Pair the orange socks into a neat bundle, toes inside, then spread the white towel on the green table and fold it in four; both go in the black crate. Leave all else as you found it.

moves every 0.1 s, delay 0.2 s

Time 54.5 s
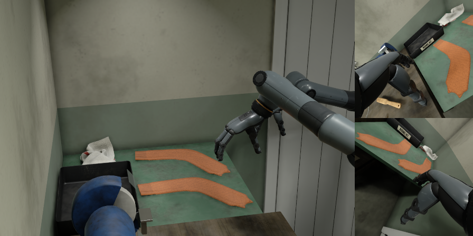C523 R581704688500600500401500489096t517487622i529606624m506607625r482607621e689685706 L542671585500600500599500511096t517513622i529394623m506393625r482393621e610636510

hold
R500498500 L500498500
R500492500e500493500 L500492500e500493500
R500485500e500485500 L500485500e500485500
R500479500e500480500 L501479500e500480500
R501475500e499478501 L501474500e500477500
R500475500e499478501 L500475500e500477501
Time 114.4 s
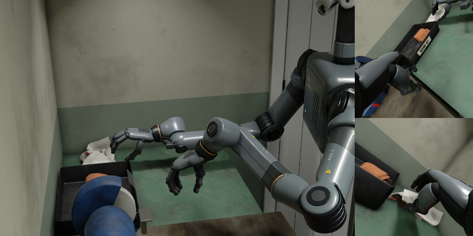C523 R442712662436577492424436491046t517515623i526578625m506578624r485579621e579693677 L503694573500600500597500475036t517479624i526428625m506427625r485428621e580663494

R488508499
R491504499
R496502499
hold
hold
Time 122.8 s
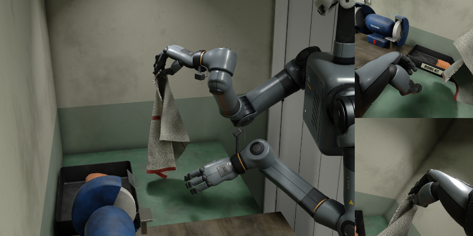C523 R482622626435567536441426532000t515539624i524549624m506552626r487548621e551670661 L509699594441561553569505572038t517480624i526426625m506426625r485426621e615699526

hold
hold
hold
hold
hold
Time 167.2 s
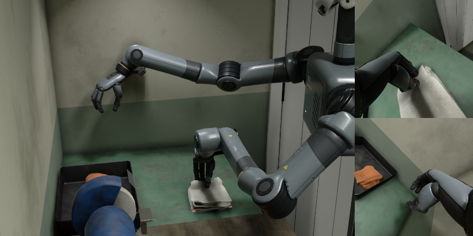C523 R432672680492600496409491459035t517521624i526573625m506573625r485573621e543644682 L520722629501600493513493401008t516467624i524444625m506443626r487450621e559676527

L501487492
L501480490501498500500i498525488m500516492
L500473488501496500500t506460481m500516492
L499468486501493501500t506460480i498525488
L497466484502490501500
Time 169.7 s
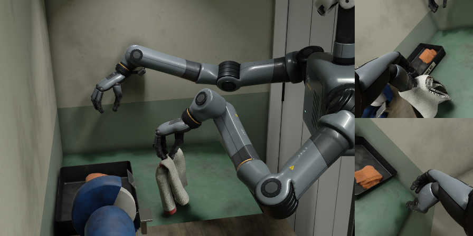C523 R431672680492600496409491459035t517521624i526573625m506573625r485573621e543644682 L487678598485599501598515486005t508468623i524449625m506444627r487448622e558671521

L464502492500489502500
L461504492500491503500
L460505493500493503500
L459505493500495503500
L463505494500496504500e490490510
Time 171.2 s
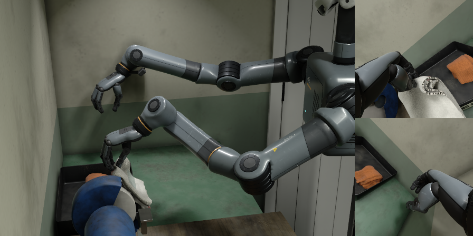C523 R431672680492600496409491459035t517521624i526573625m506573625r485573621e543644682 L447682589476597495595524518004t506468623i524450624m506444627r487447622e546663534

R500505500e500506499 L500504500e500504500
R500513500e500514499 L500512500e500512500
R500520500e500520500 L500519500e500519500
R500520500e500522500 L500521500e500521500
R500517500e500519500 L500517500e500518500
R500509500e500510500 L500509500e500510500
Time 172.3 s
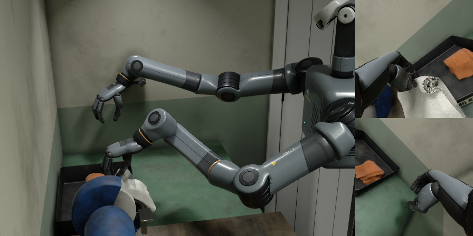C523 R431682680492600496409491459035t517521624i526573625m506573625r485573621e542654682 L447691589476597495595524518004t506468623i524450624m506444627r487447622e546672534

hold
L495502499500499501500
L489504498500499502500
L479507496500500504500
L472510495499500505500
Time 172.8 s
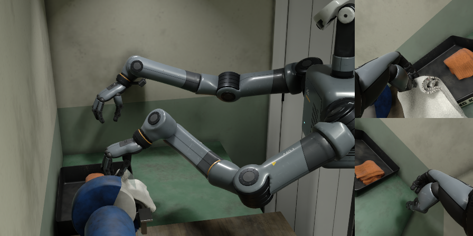C523 R432682680492600496409491459035t517521624i526573625m506573625r485573621e542654682 L446692589476597495595524518004t506468623i524450624m506444627r487447622e546672534

L471515495499500505500r501509496
L474518496499500506500
L477521496500500506500
L480524496500500506500
L483525497499501506500m500518491
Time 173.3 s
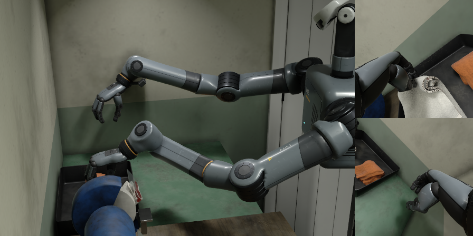C523 R431683680492600496409491459035t517521624i526573625m506573625r485573621e542654682 L433699586469595494593532518004t506467623i524450624m506444627r487447623e544671540

L485524497499501506500
L487521497500501505500
L489519498500501504500
L491517498500501503500
L493515498500501502500
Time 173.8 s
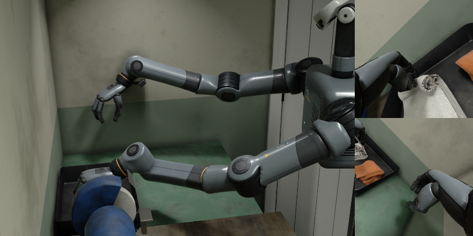C523 R431683680492600496409491459035t517521624i526573625m506573625r485573621e542654682 L424710584461592493590540516004t506467623i524450624m506444627r487447623e544672548

L495511499
L497508499500500501500
Li498521489
L500502500500500501500
hold
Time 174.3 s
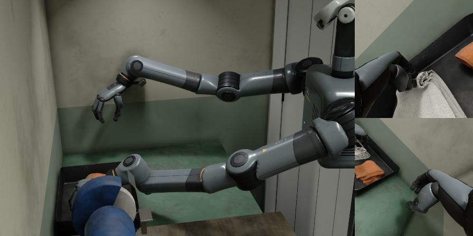C523 R432682680492600496409491459035t517521624i526573625m506573625r485573621e542654682 L419718584457590493589543514004t506467623i524450624m506444628r487447623e544671555

hold
Lt515459481
Lt513471490i499510495m500509494r500501498
Lt510497499i501489500m500492497r499487499
Lt510514501i502477501m500484498r498477498
Lt510519501i502477500m500481498r498479499
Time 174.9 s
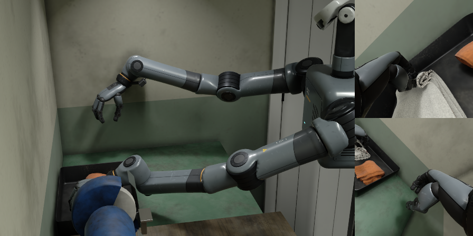C523 R432682680492600496409491459035t517521624i526573625m506573625r485573621e542654682 L419718584457590493589544514005t507467623i524449625m506443627r487445623e544672555

Lt507522500i502477498m500482498r499487499
L500502500t505520500i501490499m500491499r500495500
Lt504517500i500497500m500498500
Lt502515500
Lt500514500
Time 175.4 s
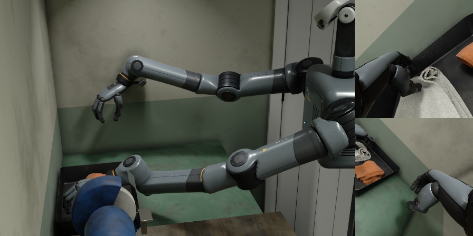C523 R432682680492600496409491459035t517521624i526573625m506573625r485573621e542654682 L419718583456590493589544514044t519480622i527421624m506420624r485423621e544671555

L501504500
L501501500t499513501
L501497500t499512501
L501491500t498510501
L502484500t498507501
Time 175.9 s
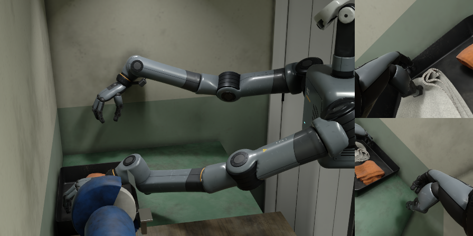C523 R432682680492600496409491459035t517521624i526573625m506573625r485573621e542654682 L419717584457590493589544514049t519487623i526422625m506422625r485422621e543671555

L503477500t498502501e499496483
L506473501t499496501e498495481
L511468502t499490500
L517466503500500499500t500490500
L524465503500500497500
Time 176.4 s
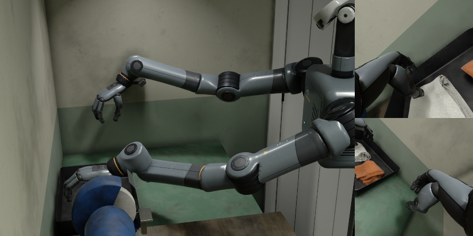C523 R431682680492600496409491459035t517521624i526573625m506573625r485573621e542654682 L421706584456590493589544514054t517493624i526422625m506422625r485422621e543670548

L530468502500501495500
L537472502501501492500e504499475
L541478501501501489500e504497477
L543482500501502487500
L544484500501502485500
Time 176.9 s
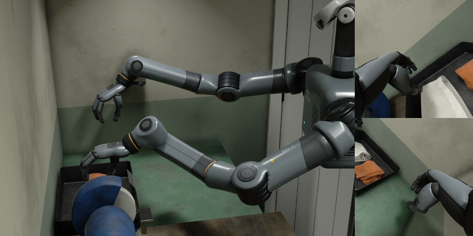C523 R431683680492600496409491459035t517521624i526573625m506573625r485573621e542654682 L437689586464593495592536514046t517485624i526422625m506422625r485422621e545670534

L543484501501502485500
L540485501501502487500
L530489500501501490500
L519493500501501493500
L509497500500501496500
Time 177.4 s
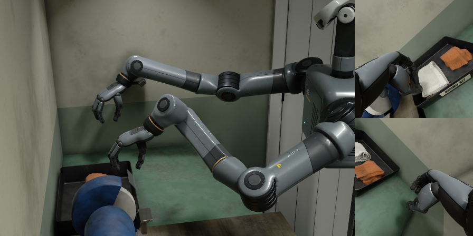C523 R431682680492600496409491459035t517521624i526573625m506573625r485573621e542654682 L460680587486599499598514511046t517484624i526423625m506422625r485422621e548670527

hold
hold
hold
hold
hold
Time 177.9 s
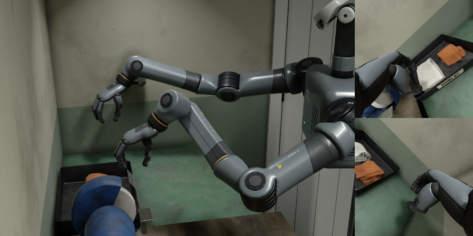C523 R431683680492600496409491459035t517521624i526573625m506573625r485573621e542654682 L464679587491600499599509510046t517484624i526423625m506422625r485422621e548670526

hold
hold
hold
hold
hold
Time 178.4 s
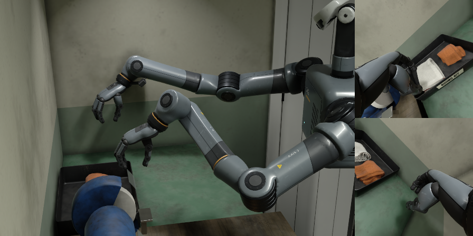C523 R431683680492600496409491459035t517521624i526573625m506573625r485573621e542654682 L464679587491600499599509510046t517484624i526423625m506422625r485422621e548670526

hold
hold
hold
hold
hold
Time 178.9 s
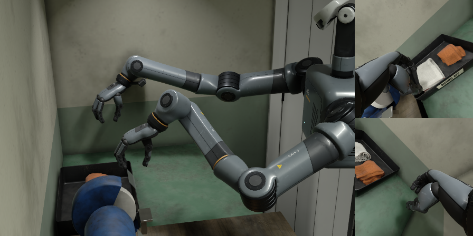C523 R431683680492600496409491459035t517521624i526573625m506573625r485573621e542654682 L464679587491600499599509510046t517484624i526423625m506422625r485422621e548670526

done
